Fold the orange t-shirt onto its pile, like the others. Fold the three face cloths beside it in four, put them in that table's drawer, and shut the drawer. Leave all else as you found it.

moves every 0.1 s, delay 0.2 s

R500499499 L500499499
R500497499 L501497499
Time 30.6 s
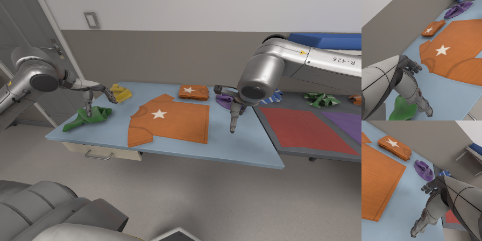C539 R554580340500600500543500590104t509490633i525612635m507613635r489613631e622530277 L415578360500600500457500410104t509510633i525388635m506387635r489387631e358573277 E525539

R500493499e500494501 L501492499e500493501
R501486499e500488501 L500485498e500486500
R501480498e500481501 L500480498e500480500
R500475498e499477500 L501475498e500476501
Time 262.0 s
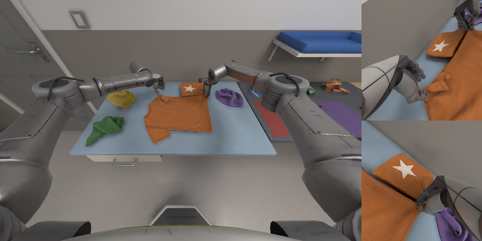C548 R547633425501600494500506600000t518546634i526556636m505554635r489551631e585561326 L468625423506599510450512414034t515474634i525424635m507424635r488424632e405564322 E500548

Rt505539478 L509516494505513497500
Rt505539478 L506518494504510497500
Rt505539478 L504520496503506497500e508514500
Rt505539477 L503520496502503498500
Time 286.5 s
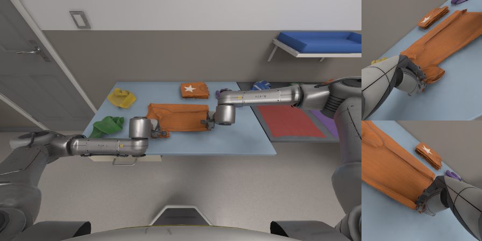C548 R544642358500600498500502600000t517543635i525554636m504552634r489551631e619553310 L468641343501600498500498400000t519450631i527440635m506441634r489445631e381593296 E500548

R500491502496500501500t506541477 L500481508495500500500t504469482i495525488
R500492503495500500500t506541477 L500482510496500500500t504469482
R500492504495500500500t506541477 L500482511496500500500t504469482
R500492505495500500500t506541477 L500483512495500500500t504469482
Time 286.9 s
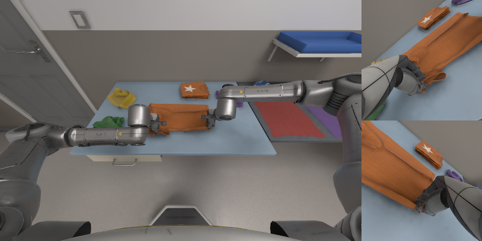C548 R544639359500600491500509600000t517544634i526554636m504552634r489551631e619550310 L468632346500600491500491400000t519450631i526439636m507441634r489446631e382585301 E500548

R500492506496500500500t506541477 L500483513495500500500t504469482e505481512
R500493506496500500500t506541477 L501484514496500500500t504469482
R500493506495500500500t506541477 L500486515496500500500t504469482
R500494506495500500500t506541477 L500488515495500500500t504469482
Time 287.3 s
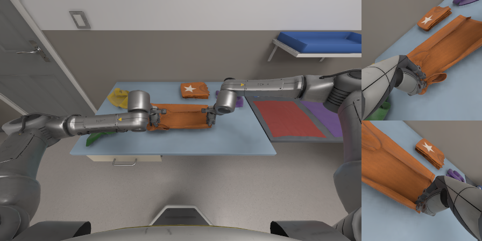C548 R544636361500599484500516599000t517544634i526554636m504552634r489551631e618548311 L469625351500599484500484401000t519450631i527440636m507441634r489446631e384578305 E500548

R500495507496500500500t506541477 L500490516495500500500t504469482
R501496507496500500500t506541477 L501491517496500500500t504469482
R501496507495500500500t506541477 L501492517496500500500t504469482
R501497508495500500500t506540477 L500493518495500500500t504469482
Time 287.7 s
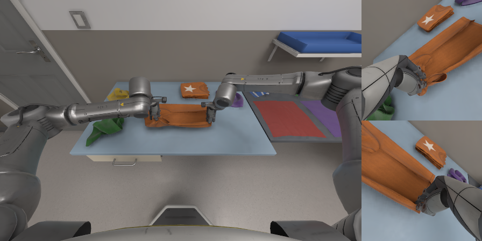C548 R544634364500598478500522598000t517544634i526554636m504552634r489551631e617547312 L469621357500597477500477403000t519450631i527440636m507441634r489446631e386575308 E500548

R500497509495500500500t506540477 L500494519495500500500t504469482
R500497510495500500500t506540477 L500495520495500500500t504469482
R500497509496500500500t506540477 L500496518496500500500t504469482
R500498506497500500500t506540477 L500497514497500500500t504469482
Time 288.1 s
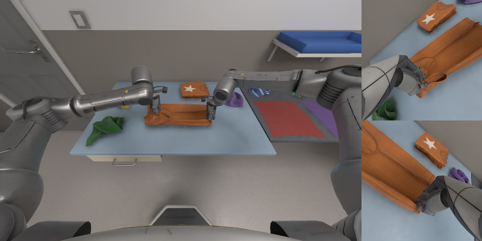C548 R544633368500595470500530595000t517544634i526555636m504552634r489551631e614548314 L469618366500595469499469405000t519450631i527440636m507441635r489446631e391571313 E500548

R500499503498500500500t506540477 L500498508t504469482
Rt506540477 L500499503t504469482
Rt506540477 L500499500t504469482
Rt506540477 Lt504469481
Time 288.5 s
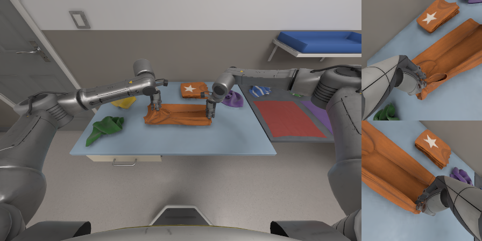C548 R544632370500594466500534594000t517544634i526555636m504552634r489551631e612549315 L469618371500594465499465406000t519450631i527440636m507441635r489446631e394570315 E500548

Rt506540477 Lt504469481
Rt506540477 Lt504469481
Rt506540477 Lt504469482
R500499500t506540477 L500499502t504469482
R500499502499500500500t506540477 L500500506499500500500t504469481
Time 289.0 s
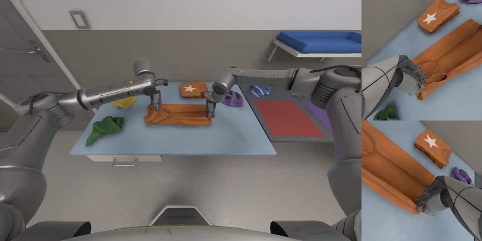C548 R544632370500594466500534594000t517544634i526555636m504552634r489551631e612549315 L469617371500594465499465406000t519450631i527440636m507441635r489446631e394570315 E500548

R499500505497500500500t506540477 L500501512498500500500t504469481
R499500507497500500500t506540477 L499502517498499500500t504469481
R500501508497500500500t505540477 L500503519497499500500t504469482
R500501507496500500500t505540477 L500504518497500500500t504469482
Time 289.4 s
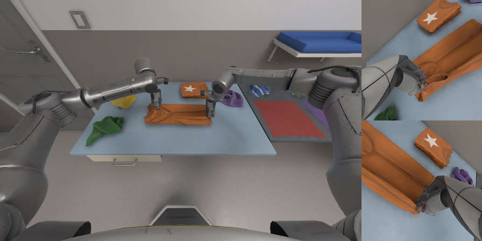C548 R544632373500593463500537593000t518544634i526555636m504552634r489551631e611550316 L469618376500593463500463407000t519449631i527440636m507441635r489446631e397570317 E500548

R500501507496500500500t505540477 L500504518498500501500t504469482
R499501508497500501500t505540477 L500505518498500501500t504469481
R500502508497500500500t505540477 L500506517498500500500t504469481m499512494
R501503507497500500500t505540477 L500508516498500500500t504469481
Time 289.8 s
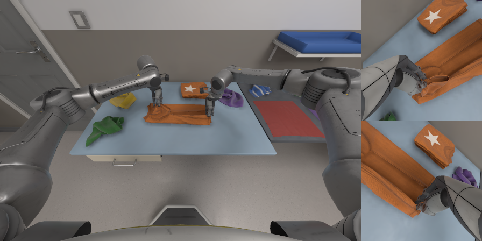C548 R544633376499591458500542591000t518544634i526555636m504551634r489551631e607552318 L469620384499591459500459409000t519449631i527440636m507441635r489446631e404569320 E500548

R500503507497500500500t505540477 L500509515499500500500t504469481
R500503506498500500500t505540477 L500510515499500500500t504469482
R500503506498500500500t505540477 L500512514499500500500t504469482
R500504506498500500500t505540477 L500513514499500500500t504469481
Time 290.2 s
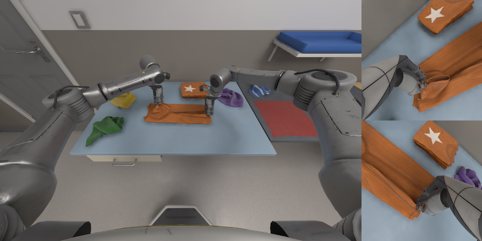C548 R544635379499589454500546589000t518545634i526555636m504551634r489551631e604554320 L469625391500590455500455410000t519449631i527440636m507441635r489446631e410570322 E500548

R500505506498500500500t505540477 L501514513499500500500t504469481
R500505506498500500500t505540477 L500514512499500500500t504469481
R500506505497500500500t505540477 L500515511t504469482
R500506504t505540477 L500515510500500500500t504469482
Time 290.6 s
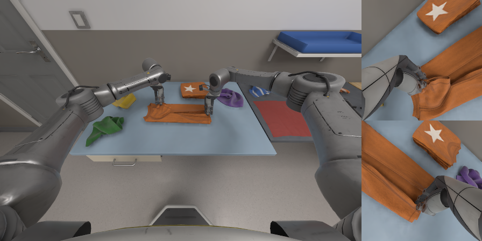C548 R544637382499587451500549587000t518545634i526555636m504551634r489551631e601556321 L469630396500588453500453412000t519449631i527440636m507441635r489446631e416572324 E500548

R500505503498500500500t505540477 L499514508t504469481
R499503503t505540477 L500511505t504469481
R500502501499500499500t505540477 L500507502t504469481
Rt505540477 Lt504469482
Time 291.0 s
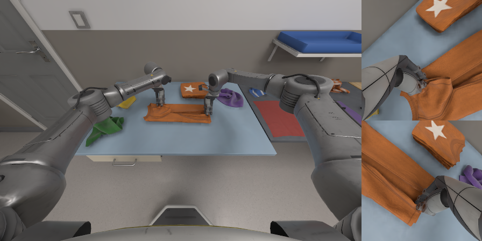C548 R544640384499585447500553585000t518545634i526555636m504551634r489551631e597559322 L469637401500588452500452412000t519449631i527440636m507441635r489446631e423574325 E500548

R499499499t505540477 L499499499t504469482
Rt505540477 Lt504469481
Rt505540477 Lt504469481
Rt505540477 Lt504469481
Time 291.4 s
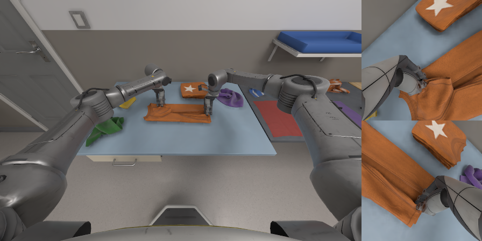C548 R544640384500585447500553585000t518545634i526555636m504551634r489551631e596560323 L469638402500588453500453412000t519449631i527440636m507441635r489446631e424574325 E500548

Rt505540477 Lt504469482
R500499501t505540477 L500499499t504469482
R500500505t505540477 L500501500t504469481
R500500506t505540477 L500501501t504469481
R500500503t505540477 Lt504469481
Rt505540477 Lt504469482
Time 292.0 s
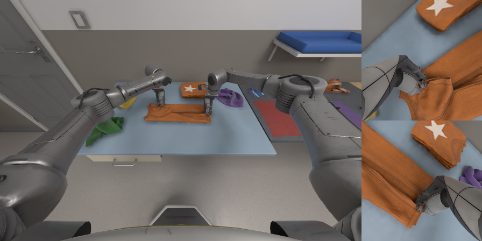C548 R544640386500585447500553585000t518545634i526555636m504551634r489551631e595560323 L470638402500588453500453412000t519449631i527440636m507441635r489446631e425575325 E500548

Rt505540477 Lt504469482
Rt505540477 Lt504469481
Rt505540477 Lt504469481
Rt505539478i493475488m501491495r500501500 Lt504470482
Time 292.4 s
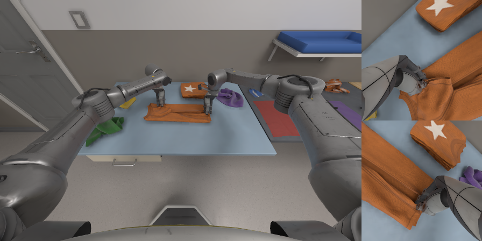C548 R545640386500585447500553585000t518545634i526555636m504551634r489551631e594560323 L470638402500588453500453412000t519449631i527440636m507441635r489446631e425575326 E500548

Rt503528486i495484492m502496497r500505501 Lt502480489i495516492m499506496r500496501
Rt500505496i498501498m502509501r500511501 Lt498502499i497501497m500496499r500490501
Rt498488500i499514501m502516502r500519501 Lt497518503i499491500m500489501r500485501
Rt497483501i497516500m501516501r500516500 Lt496522503i498490500m501489501r500490499
Rt497481502i498515499m501516501r500509500 Lt496522503i498490500r500491500
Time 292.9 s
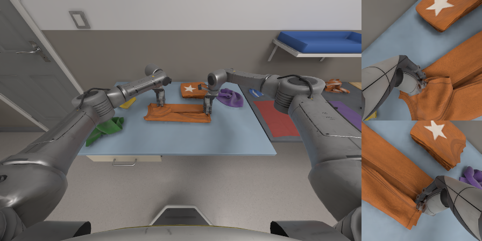C548 R545640386500585447500553585000t518545632i527560636m506559634r489561632e594560323 L470638402500588453500453412000t518453631i526437635m506437634r489437632e425575325 E500548

Rt499492501i499506499m501507500r500504500 Lt499509501i499496500m500497500
Lt500501500r500497500
Rt500502500
Ri500499501m500500501 Li500501500
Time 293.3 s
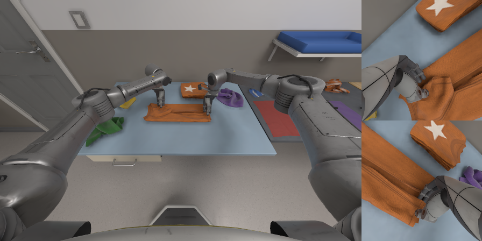C548 R544640386500585447500553585026t515529634i525572635m507571635r489571632e594560323 L470638402500588453500453412027t515472634i525429635m507429635r489429632e425575326 E500548

hold
Lt500497500i500501500m500501500r500503500
Lt501492498i499504499m500502499r500505500
Lt501487497i499506498m500503499
Ri500500499 Lt501489497m500503499
Lt500496499i500502500
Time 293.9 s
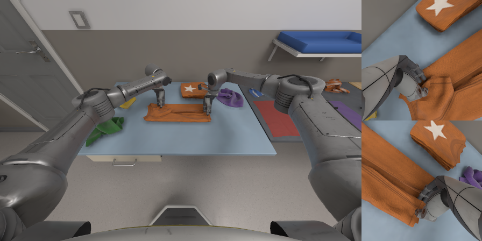C548 R545640386500585447500553585024t515531634i525570636m507571636r489571632e594560323 L470638402500588453500453412018t516465633i524432635m506430635r489432631e425575326 E500548

Lt499502501i500499501r500501500
Lt498505502m500500501r500502500
hold
Lt499504501i501499501r500502500
hold
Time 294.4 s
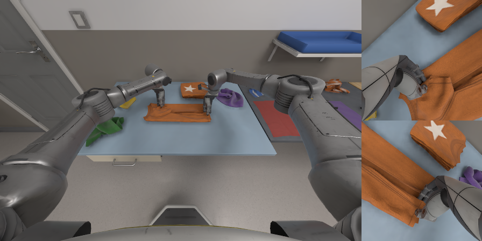C548 R545640386500585447500553585024t515531634i525570635m507571636r489571632e594560323 L470638402500588453500453412012t517461633i524434634m506432635r489435631e425575326 E500548

hold
Lr500501500
L499499498t500501501
hold
Rm500500499
L500499498m500501500r500501500
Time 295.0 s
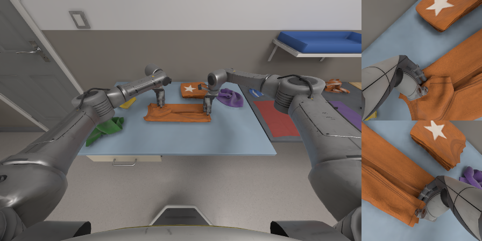C548 R545640386500585447500553585024t515531634i525570635m507570635r489571632e594560323 L470638402500588453500453412016t516465634i525433635m506433635r489438631e425575325 E500548

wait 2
Rm500500501
R500498503 L499497503501500500500
R500496511502500501500 L499494510502500500500
R500490515505500501500m500501500 L498489513505501500500t500502500i500499500m500499500r500493500e509491504
R501483513508500500500 L496482510508504499500t499504500i500496500m500496500r500491500
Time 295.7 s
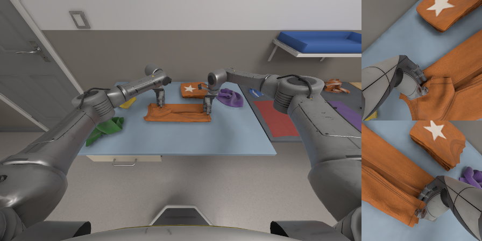C548 R545640389499585448500552585023t515531634i525570635m507570635r489571632e593561324 L469638404500589454500454411016t516465634i525433635m506433635r489438631e426574326 E500548

R502476507510500499500 L493475504511507499500
R502473502512500500500 L491472500512509499500
R503474500512499500500 L489476497511510498500
R504480499510497501500 L488482496508511498500
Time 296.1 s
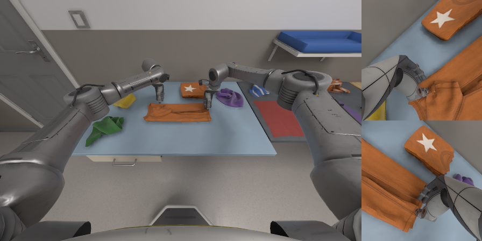C548 R545631393500592460500540592024t515531634i525570635m507571635r489571632e598554322 L467629408497594467491467406023t515469634i525429635m506429635r489429631e418570325 E500548

R504485498507495501500 L486487494506511498500
R505487497506494501500 L485489491505511497500
R506487496506493501500 L484490487505512497500
R507487494506493501500 L483490483504512497500
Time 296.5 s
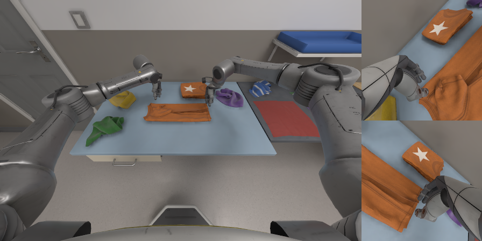C548 R547625394501596471495529595024t515531634i525570635m507571635r489571632e603550320 L462623407495597477477477405024t515469634i525429635m506429635r489429631e408570322 E500548

R509489493506494501500 L482491479504512498500
R510490493506494502500e515494491 L481492476504512497500
R510490492507494502500e517496489 L480492473504512497500
R511490491507494501500e518496487 L478493470504511497500
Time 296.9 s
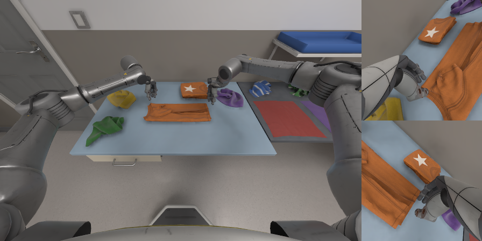C548 R550621392502598480485520597024t515531634i525570635m507571635r489571632e611547316 L455620400495599485460485410024t515469634i525429635m506429635r489429631e395570315 E500548

R513493490506494501500 L476495467504511498500e465496472
R514493489506493501500 L475495464504512498500
R515495487506493501500 L474496461504512497500
R516496486506494502500 L473497457503512497500
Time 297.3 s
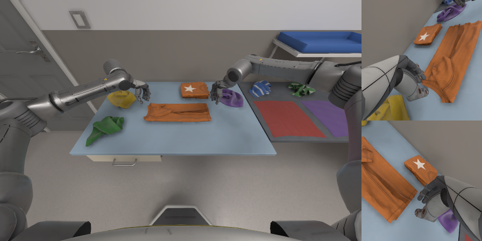C548 R555618389501599490476510596024t515531634i525570635m507571635r489571632e619544310 L446617388496600493445492417024t515469634i525429635m506429635r489429631e379569304 E500548

R514497486505495502500 L475498460503511498500
R512498488504496501500 L480499467502508498500
R508500492502497500500 L487500479501505498500
L494500491
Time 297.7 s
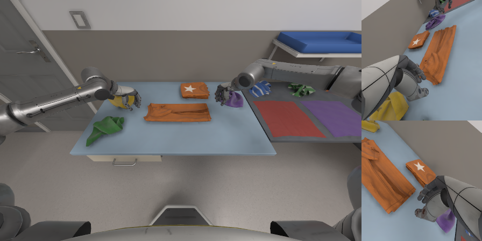C548 R561616384500600498467502595024t515531634i525570635m507571635r489571632e628544302 L435616372499600500431499427024t515469634i525429635m506429635r489429631e364565287 E500548

L498500498
R500499500500500500500
hold
hold
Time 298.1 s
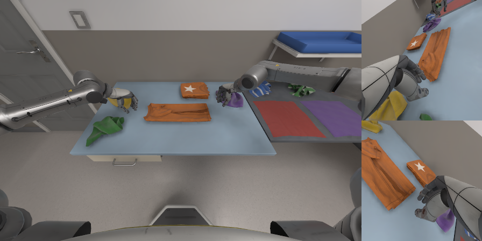C548 R563617383500600499466501594024t515531634i525570635m507571635r489571632e631544300 L433616368501600500429501429024t515469634i525429635m506429635r489429631e360563281 E500548

R500499498
R499499498500500501500
R495499498499501503500
R486498496498502507500
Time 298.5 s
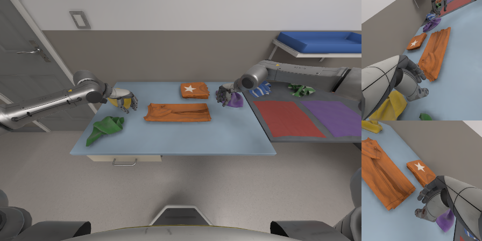C548 R562616383500600500466500594024t515531634i525570635m507571635r489571632e631544300 L433616368501600500429501429024t515469634i525429635m506429635r489429631e360563281 E500548

R475496493496503511500
R465493490494504516500e494506507
R455489487492505521500e493506507
R447484485490507526500e492509508 Le501501502
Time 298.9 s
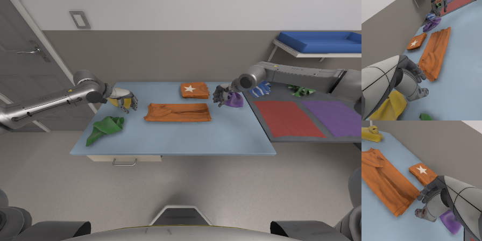C548 R554615381488599495469501595024t515531634i525570635m507571635r489571632e630545300 L433616368501600500429500429024t515469634i525429635m506429635r489429631e360563281 E500548

R442480484486510530500e492513509 Le501502502
R439471484483512534500e491513510
R438466484479513537500e489516511
R440458488474515539500e487518512
